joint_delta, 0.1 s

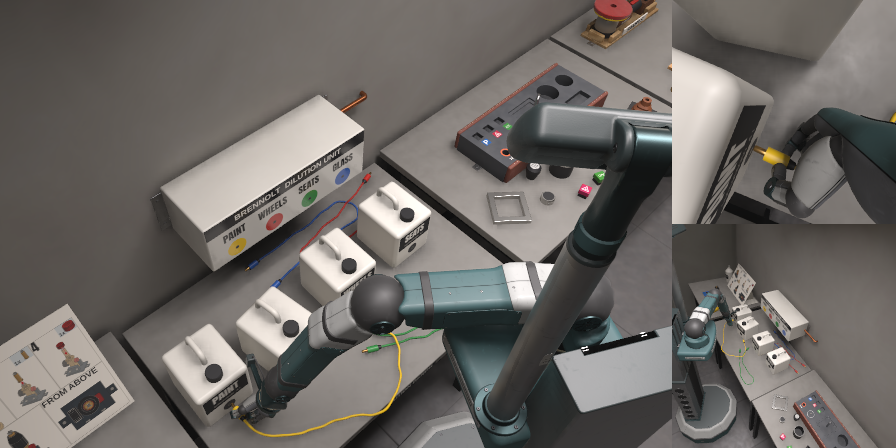R joints -78 83 72 4 161, 194 630 39, -2 84 -54, 15 -53 -84, 4, tips 20 34 106, 19 59 108, 6 45 63. Torso joints 824. Base. Camera -373 544 1469, 59 -16 -79, -25 -97 0

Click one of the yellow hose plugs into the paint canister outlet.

R504504491505501496t500509496i501491495m500501499 B500500500
